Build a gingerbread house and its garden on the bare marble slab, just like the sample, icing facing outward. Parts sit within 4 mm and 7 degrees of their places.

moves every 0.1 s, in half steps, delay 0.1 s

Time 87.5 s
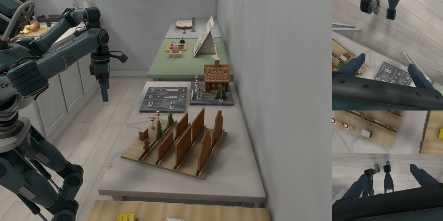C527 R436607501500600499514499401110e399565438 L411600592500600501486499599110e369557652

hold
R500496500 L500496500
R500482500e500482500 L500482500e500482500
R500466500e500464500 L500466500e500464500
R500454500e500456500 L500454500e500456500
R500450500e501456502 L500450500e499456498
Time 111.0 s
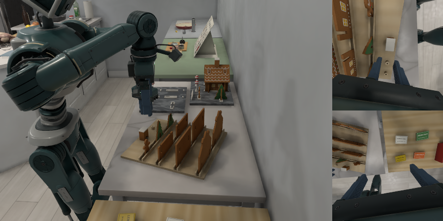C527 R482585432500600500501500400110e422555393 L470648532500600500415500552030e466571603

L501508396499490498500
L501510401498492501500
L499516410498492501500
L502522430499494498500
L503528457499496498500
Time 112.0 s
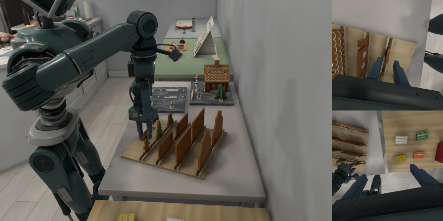C527 R482585432500600500501500400110e422555393 L471655499500600500410500543030e469580570

hold
L501510502500500500500
L503530501
L503542501
L500542500
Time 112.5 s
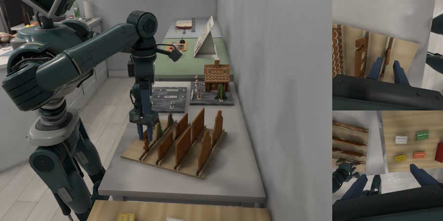C527 R482585432500600500501500400110e422555393 L471659499500600500409500542030e469581570

L500532500
hold
hold
L500500500500500500470
L500500500
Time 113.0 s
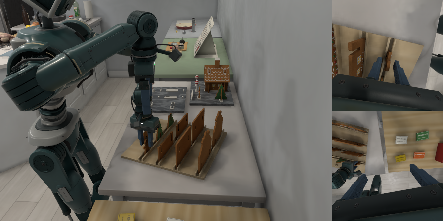C527 R482585432500600500501500400110e422555393 L471664499500600500409500542030e468585569

hold
hold
hold
hold
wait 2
L500484500
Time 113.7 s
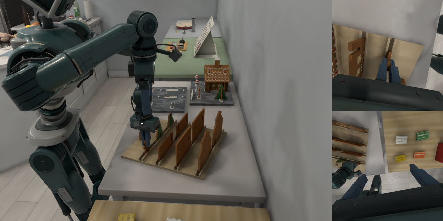C527 R482585432500600500501500400110e422555393 L471664499500600500409500542007e468585569

L500466500
L500442506
L499428517500498500500
L499440549500494500500
L501466584501492502500
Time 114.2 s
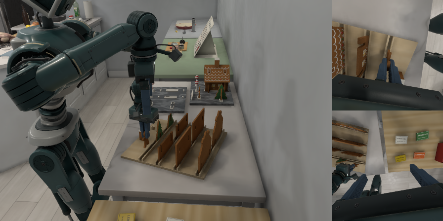C527 R482585432500600500501500400110e422555393 L471653501501600500409501542007e469578573

L500484601501492502500
L497494606501492502500e489478599
Re498494501 L499500604501492502500
L499502604501492502500
L499502604500492500500
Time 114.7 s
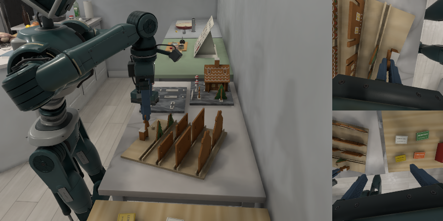C527 R482585432500600500501500400110e422554393 L471648527500600500406500535007e467572599

L497504606502492499500
L497504606502492499500
L499506604500492500500
L499506606501492502500
L499506606501492502500
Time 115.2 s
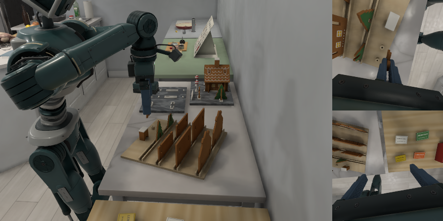C527 R482585432500600500501500400110e422554393 L470648556501600499404501527007e454570625

L499506604502492499500
L499506604502492499500e424496563
L499508604500490500500e422496558
L501510603500492500500e422500549
L499512606500492500500e423504540
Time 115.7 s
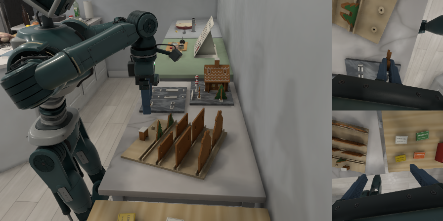C527 R482585432500600500501500400110e422553393 L470650584501600499402501519007e433570644

L499514604500492500500e429504532
L497520594502492499500
L497526581502492499500
L500530557
L499530530500496500500
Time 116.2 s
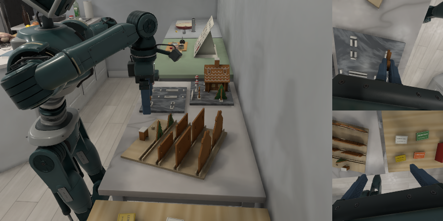C527 R482585432500600500501500400110e422554393 L469655611501600499401501512007e414571653

L500520513
hold
hold
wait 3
L501498497
hold
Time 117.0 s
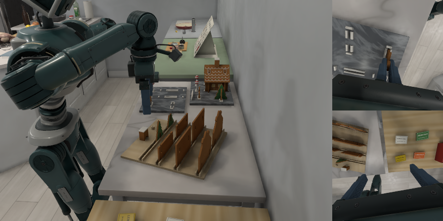C527 R482585432500600500501500400110e422554393 L469660615501600499401501510007e413572653

hold
hold
L501510502501500502500
L503518501
L500520500
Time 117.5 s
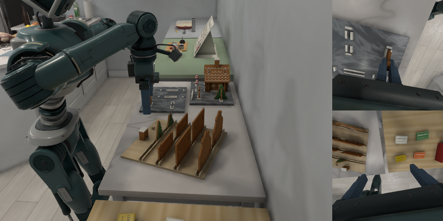C527 R482585432500600500501500400110e422554393 L470661615500600499401500510007e414572653

L500518500
L500512500
hold
hold
L500500500500500500513
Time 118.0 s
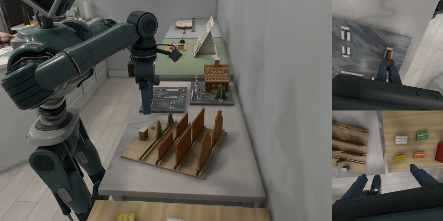C527 R482585432500600500501500400110e422554393 L470664615500600499401500510007e416573652

hold
hold
hold
L500498500
L500484500
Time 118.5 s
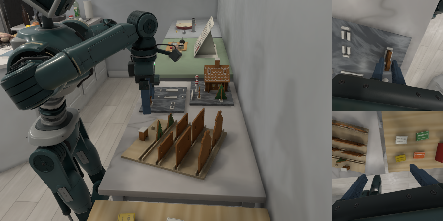C527 R482585432500600500501500400110e422554393 L470664615500600499401500510020e416573652

L500468500
L503450497500502500500
L508436485500506500500
L519446456500508500500
Re500500500 L532462426500512500510e563482479
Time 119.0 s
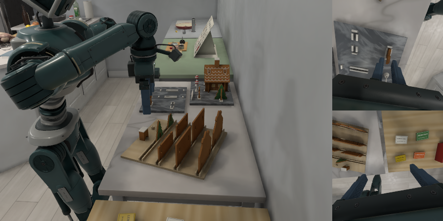C527 R482585432500600500501500400110e422554393 L471652612500600500401500513020e413571653

L539478409500514500500
L541488406500512500500
L541494406500512500500
L539498407500512500500
L540500405500514500500
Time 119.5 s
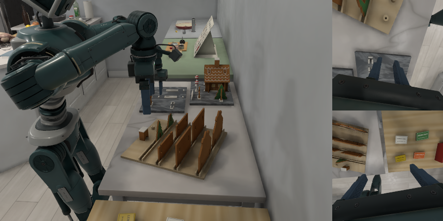C527 R482585432500600500501500400110e422554393 L482647588500600500403500525030e434568644

L542502404499514498500e577498432
L540504405499514498500e572498425
L539508409500512500500
L537516414500512500500
L532522426499512498500
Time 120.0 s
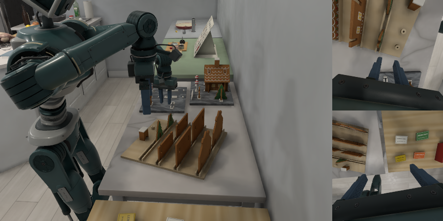C527 R482585432500600500501500400110e422554393 L493648562500600501407500537030e455569624

L520530453499508498500
L509532478499506498500
L502522493
L502506499
hold
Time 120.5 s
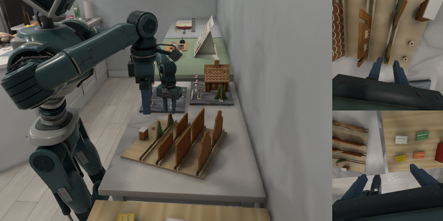C527 R482585432500600500501500400110e422554393 L496655553501600500409500543030e461574613

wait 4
L499500503
hold
hold
hold
L500520500
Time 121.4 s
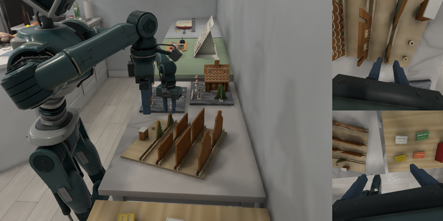C527 R482585432500600500501500400110e422554393 L497655553501600500409501542030e461574613

L500538500
L500544500
L499538498
L500522500
L500508500
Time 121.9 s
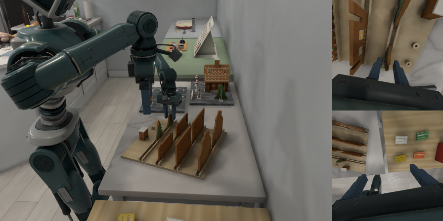C527 R482585432500600500501500400110e422554393 L496664553500600500409500542030e462578612

hold
L500500500500500500470
hold
hold
hold
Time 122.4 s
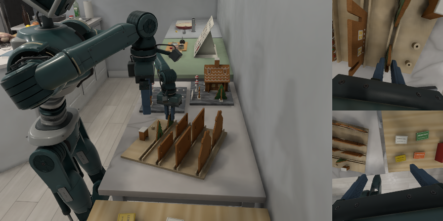C527 R482585432500600500501500400110e422554393 L497664553501600500409500542013e462579611

hold
hold
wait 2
L500482500
L501464504
L502448525500494500500
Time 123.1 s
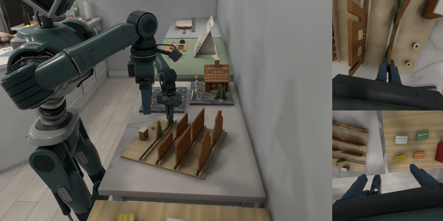C527 R482585432500600500501500400110e422554393 L497663553501600500409500542006e462578612

L502444550501488502500e477462546
L505458578498486501500e468468557
L506478601500484500500
L508492611501484502500
L508496613501484502500
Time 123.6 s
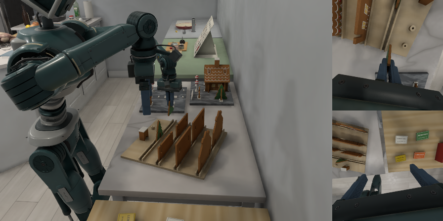C527 R482585432500600500501500400110e422554393 L498652569501600500406501533006e454571625

L508504611500482500500
L508508611500482500500
L508514605502484499500
L506522593502486499500e470504525
L504532564500488500500e485506511
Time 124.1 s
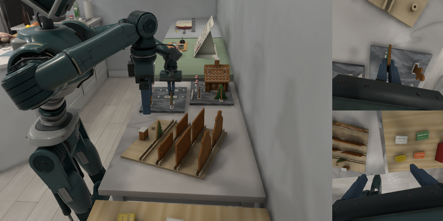C527 R482585432500600500501500400110e422554393 L500653600500600500401500517006e441572638

L504536530500492500500
L499524511
L501508502
L500500500
hold
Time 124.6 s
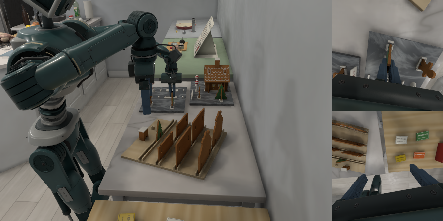C527 R482585432500600500501500400110e422554393 L500659609500600500401500511006e440573640

L500500500
L500508500
L500518500
L500520500
L499518498
L499510498
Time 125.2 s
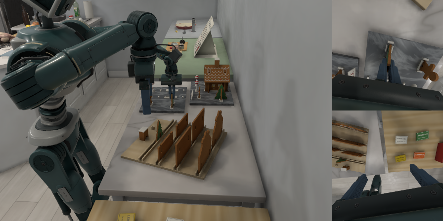C527 R482585432500600500501500400110e422554393 L500662609500600500401500511006e440575639

hold
hold
L500500500500498500514
hold
hold
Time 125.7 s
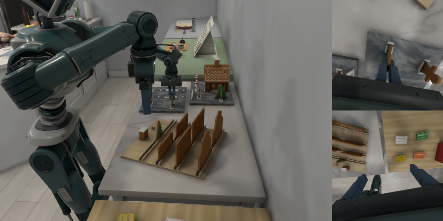C527 R482585432500600500501500400110e422554393 L500664609500600500401500510011e441575639

hold
L500492500
L500476500
L501456497500502500500
L499442492
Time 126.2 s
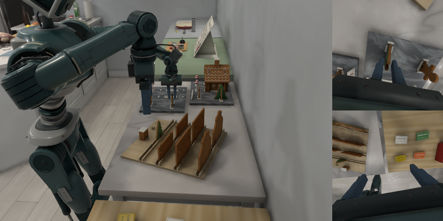C527 R482585432500600500501500400110e422554393 L500661609500600500401500510020e440574639

L494440468500506500500
L488452432501510502500
L483464404501510502510
L480476395500510500500e536484469
L478482396500512500500
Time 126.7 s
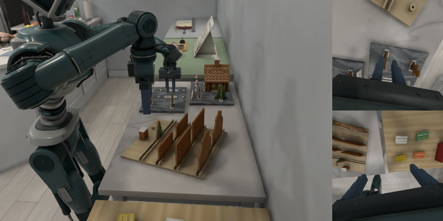C527 R482585432500600500501500400110e422554393 L498648595500600500401500517022e441569638

L478486396500512500500
L477488394498512501500
L479490393498512501500
L480492395500510500500e546492441
L477492394500510500500e547490432
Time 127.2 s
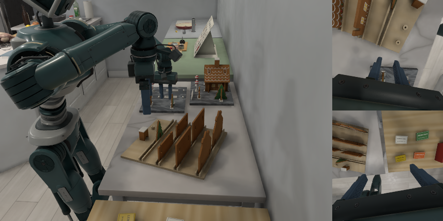C527 R482585432500600500501500400110e422554393 L492644566500600500404500528030e453567626

L477492392500512500500
L479496393498512501500
L481504399498510501500
L482510407500510500500
L484518427500510500500
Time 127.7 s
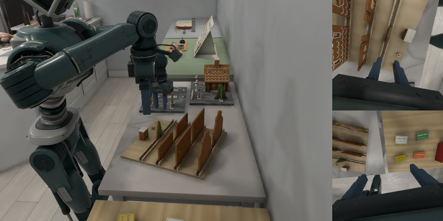C527 R482585432500600500501500400110e422553393 L486643537500600500407500537030e465567605

L489528455
L496526480498504501500
L498514494
hold
hold
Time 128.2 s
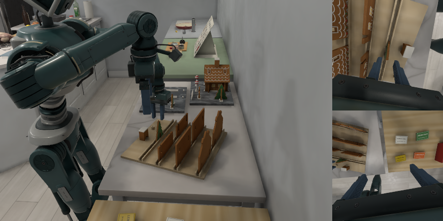C527 R482585432500600500501500400110e422553393 L483648526499600500410499543030e468571595

L503518501499500498500
L503536501
L501542502
L500538500
L500522500
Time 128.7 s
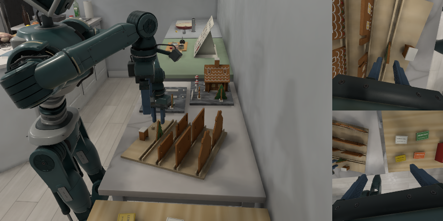C527 R482585432500600500501500400110e422553393 L484654526500600500410500543030e468575595

L500506500
hold
L500500500500500500476
hold
hold
hold
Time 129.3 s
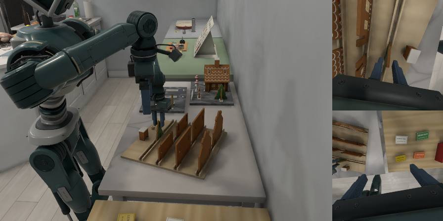C527 R482585432500600500501500400110e422553393 L484657526500600500410500543020e468576594

hold
hold
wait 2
L500484500
L500468500500498500500e501476504
L503454508500488500500
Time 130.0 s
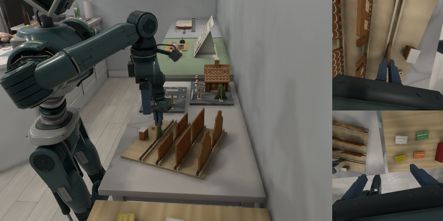C527 R482585432500600500501500400110e422553393 L484656526500600500410500543007e468576594

L504450518500476500500
L507456534500468500500
L508466550500464500500
L510474556501462502500
L511480558501462502500
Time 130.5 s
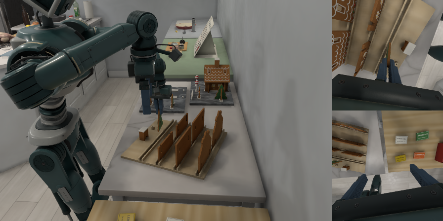C527 R482585432500600500501500400110e422553393 L485644533501600500402501521007e466568602

L511482559500464500500
L512484561500464500500
L512486561500462500500
L511486559501462502500
L511486559501464502500
